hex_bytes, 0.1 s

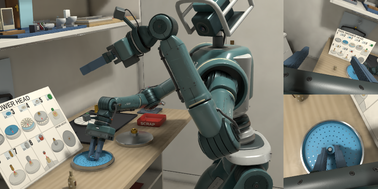R -211 581 1314, -27 86 -43, -85 0 53, 20. L -130 160 945, -87 44 23, 25 -3 97, 110. Base. Camera 606, -1 25 97, 100 4 0

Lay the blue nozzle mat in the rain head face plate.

7FE8018088197E87EDA7A800800800800800800000800800800
